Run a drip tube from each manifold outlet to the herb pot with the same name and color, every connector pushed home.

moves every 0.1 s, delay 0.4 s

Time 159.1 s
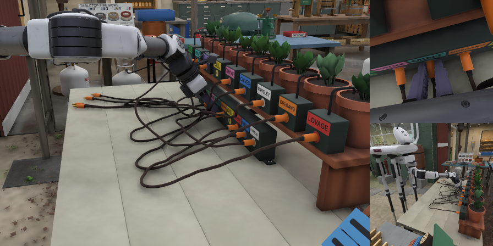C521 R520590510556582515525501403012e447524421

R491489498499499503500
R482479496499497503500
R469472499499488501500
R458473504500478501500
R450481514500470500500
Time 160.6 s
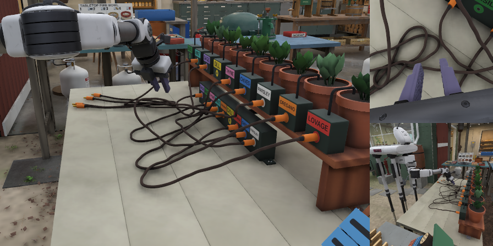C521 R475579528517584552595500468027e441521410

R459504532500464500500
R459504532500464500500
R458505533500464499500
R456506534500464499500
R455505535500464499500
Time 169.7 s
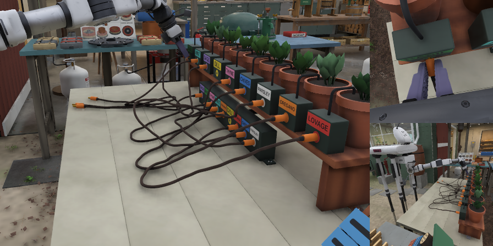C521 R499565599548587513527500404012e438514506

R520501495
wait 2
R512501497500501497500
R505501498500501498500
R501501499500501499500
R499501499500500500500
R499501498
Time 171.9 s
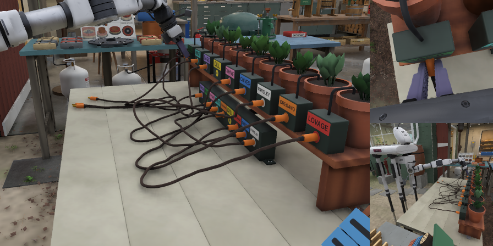C521 R499565599548587514528500404023e439514506

R492494498
R482488495
R471488491500493500500
R462493488500483500500
R458502486500473500500
R457507485500468500500
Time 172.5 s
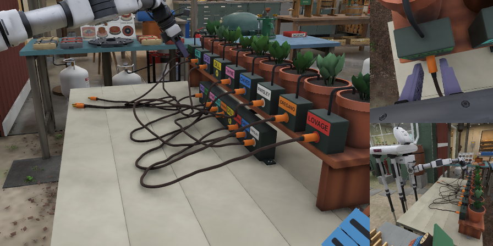C521 R497564599548587514528501404027e439513505

R460510484500465500500
R462512484500464500500
R465513483500464500500
R466513483501465500500
R467513482501465500500
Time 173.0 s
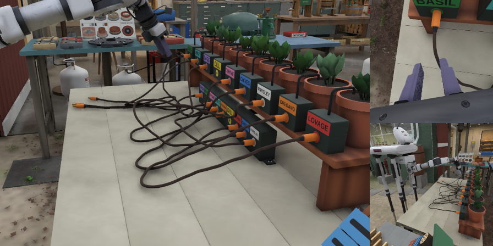C521 R476563591538587533566500425027e448506481

R468513481501465500500
R469512481501464500500
R470512481501465500500
R471512480500465500500
R470513479500465500500
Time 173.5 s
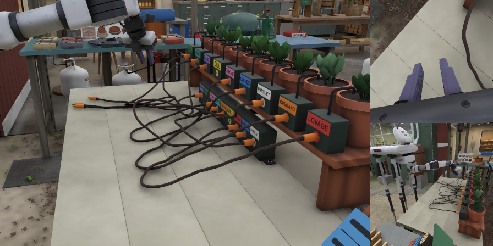C521 R459570582513586549597500476027e453513462

R469513480500465500500
R468514481500465500500
R466514482500465500500
R465515481500465501500
R465515481500466501500
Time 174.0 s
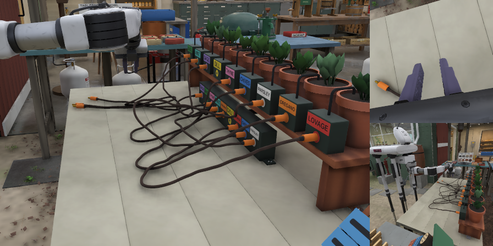C521 R444576572482586548594500535027e455526452

R465514481501468501500
R470511483500474500500
R478508486500482500500
R488504492500490500500
hold
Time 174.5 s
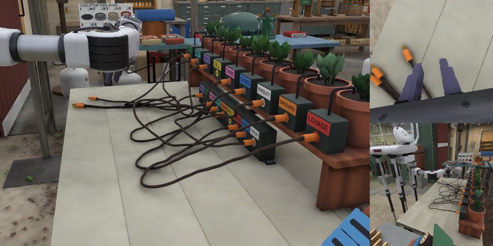C521 R428582563459585532562500578027e455534452

hold
R500500500
hold
R498503501
R492511503
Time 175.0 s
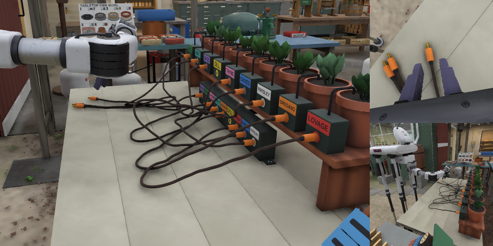C521 R420585558453585523543500590027e455538453

R486519504499499499500
R485522504
R488521504
R492519503
R495514502
R498507501
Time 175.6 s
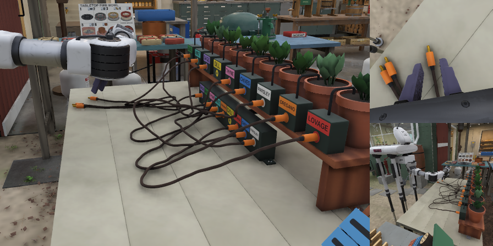C521 R416591559453586522542500591027e454541456

hold
hold
R500500500500500500473
hold
hold
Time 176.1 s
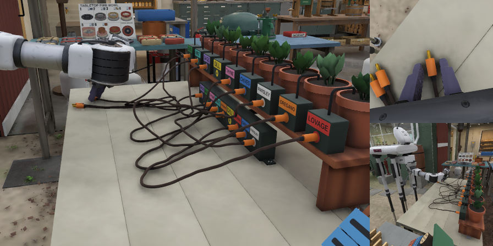C521 R414597560453586522542500591027e454543457

hold
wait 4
R503489498
R507478496500502500500
R515471493500508500500
R522473489500516500500
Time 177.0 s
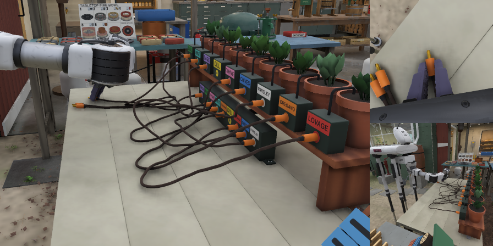C521 R414597560453586522542500591012e454543457

R528477487500523501500
R530483485500528501500
R530488485501530500500
R530491485501530500500
R529493486500530500500
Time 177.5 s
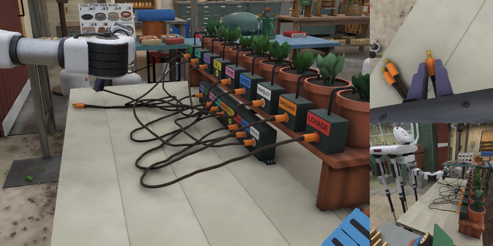C521 R422585556458586530559500581012e454537447

R529495486500530500500
R528496487500530500500
R528497487500530500500
R528498487500531500500
R527498487500531500500
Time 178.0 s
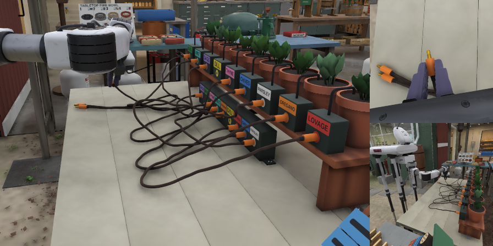C521 R437581549479585548591500540012e451529430

R527498487501530500500
R527499487501530500500e495490492
R527499487500530500500e497493495
R528499487500531500500e499493500
R528499487500531500500
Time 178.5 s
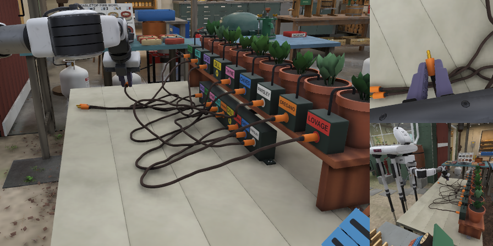C521 R449580543503585553600500494012e447522422

R528499487500531500500
R529500486500530500500
R530500486500530500500
R531500485500531500500
R532500486500530500500
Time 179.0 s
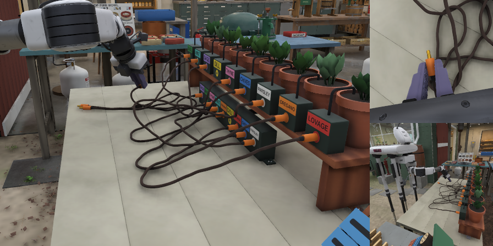C521 R464579537532584543580500440012e446517421

R533500485500529499500
R532502487500526499500
R530509493500516499500
R529517502500506500500
R528520506
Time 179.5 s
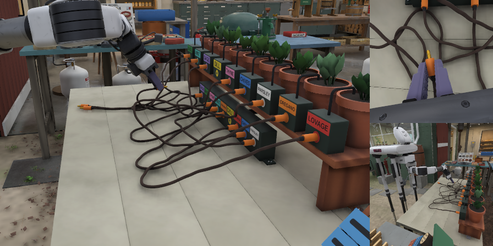C521 R480579530549584522540500408012e448517426

R527518507
R526514506
R526511506
R524508507
R521507506
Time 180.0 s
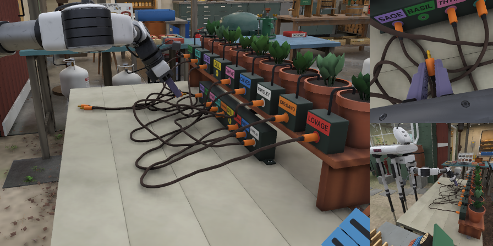C521 R495586530552584514526500403012e451522432

R513505504
hold
hold
hold
hold
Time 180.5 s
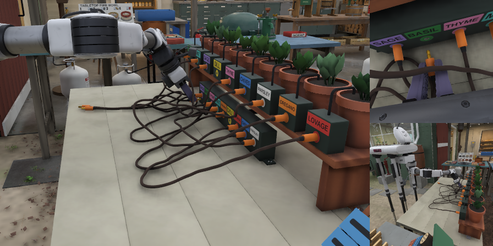C521 R505590533552584514526500403012e452525437

hold
R501500499
hold
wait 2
R504500501499501500500
R508501502499502500500
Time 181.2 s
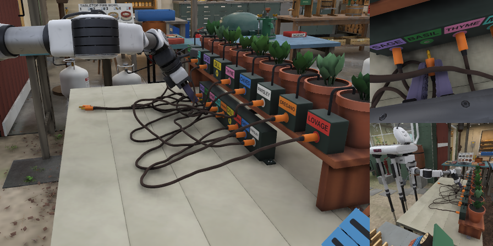C521 R506590533552584515526500403012e452525437

R510501502
R510501502
R511499502
R512499502
R515500501
R517499501
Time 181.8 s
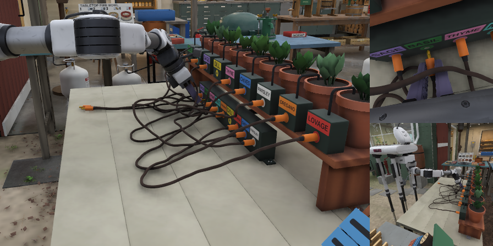C521 R509590533553584513524500403012e453526439

R518499500
R520499500
hold
hold
R510500499500501498500
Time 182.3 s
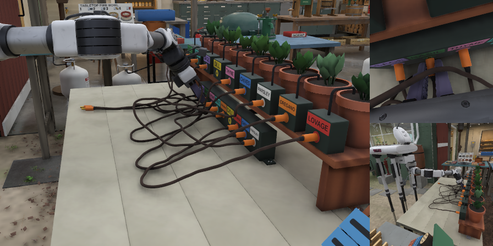C521 R513590535551585514526500403013e453526441

R504500499500501499500e500496501
R500500499500500500500
R498500499
R498500499
hold
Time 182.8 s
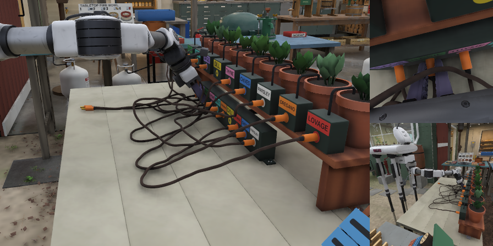C521 R513590535551585514526500404012e453526441

hold
R500500500500500500500
hold
hold
hold
R499499500500500501515
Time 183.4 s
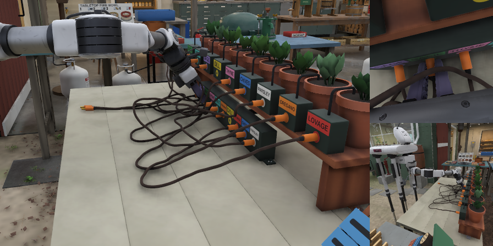C521 R513590535551584515527501404012e453526441

hold
hold
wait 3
R497499498
R488493495499501501500
R476486492
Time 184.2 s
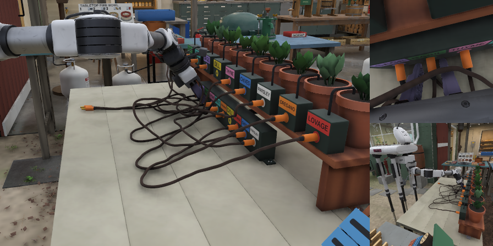C521 R512590535551584515527501404027e453526440

R463480489
R456478488499498501500
R457480489499491500500
R462486491500483500500
R467492492500475500500
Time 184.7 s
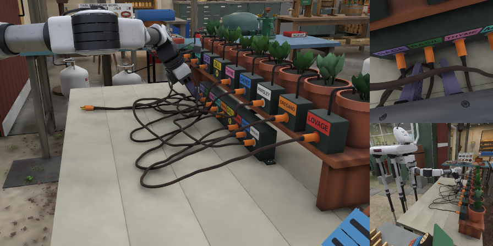C521 R503585532551585514526500403027e452522436

R469495494500469501500
R470498495500466500500
R472500495500466500500
R473502496500467500500
R474503498500466500500
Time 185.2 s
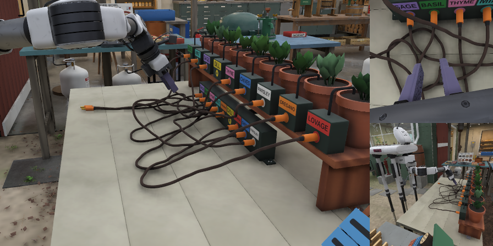C521 R485578527544585529555500417027e446517420

R474505499500466500500
R475505499500466500500
R476506500500466500500
R476506501500466500500
R476506501500466500500
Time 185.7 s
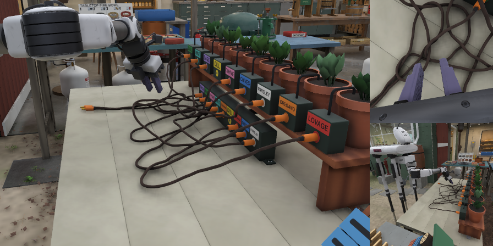C521 R471580525521585548592500461027e440521408

R476505502500466500500
R476505503500466500500
R475505505500466500500
R475505505500466500500
R476504506500466500500
